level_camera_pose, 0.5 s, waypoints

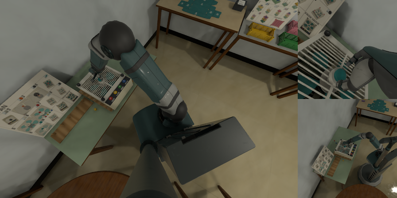R -397 672 445, 0 100 0, -83 0 56, 31, tips 15 17 125, 15 83 126, 6 44 74. Base. Camera 1573, 0 93 36, 100 0 0
R401668361500600500417500556031t500500500i500500500m500500500 B500500500

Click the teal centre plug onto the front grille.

R401672361500600500417500556029i500494500
